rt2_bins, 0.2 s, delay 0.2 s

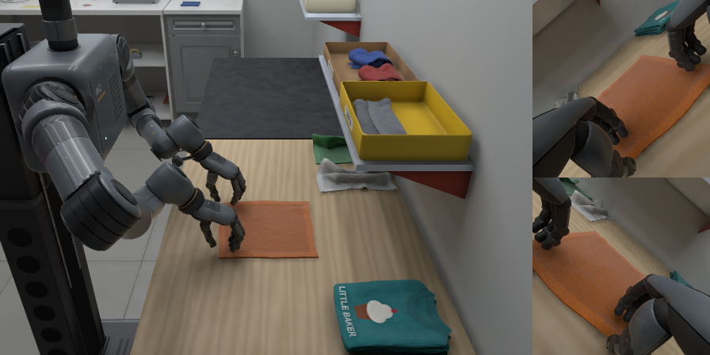R 384 -117 37, 3 0 -100, 99 12 3, 29, tips 17 24 124, 26 69 125, 6 70 125, -15 70 121. L 381 72 37, 2 0 -100, -99 15 -2, 29, tips 17 -24 124, 26 -70 124, 6 -70 125, -15 -70 121. Base. Camera 477 -1061 782, 1 86 -51, 100 -1 0

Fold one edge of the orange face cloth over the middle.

0 129 127 124 128 126 127 178 128 128 128 128 128 128 128 128 128 128 128 128 128 128 123 128 127 129 177 128 128 128 128 128 128 128 128 128 128 128 128 128 128 128
